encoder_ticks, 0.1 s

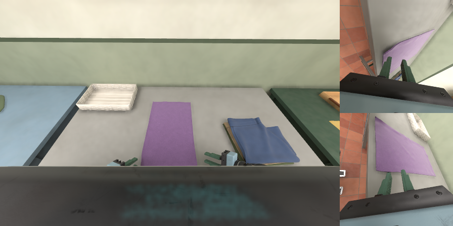R joints -7 63 -33 129 42 -15 -62, 286 -182 72, 51 69 -51, 72 -1 70, 27. L joints 63 62 -124 139 -36 -55 -155, 261 166 67, 66 -45 -59, 66 -1 75, 27. Torso joints 509. Base. Head 0 50. Camera 101 0 630, 64 0 -77, 0 -100 0
1965,2767,1674,3520,2528,1875,1344,27,2765,2756,639,3626,1634,1418,283,27,509,0,0,2048,2048,2617

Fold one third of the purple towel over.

1945,2768,1714,3537,2516,1842,1374,31,2782,2784,649,3640,1676,1439,308,31,509,0,0,2048,2048,2617
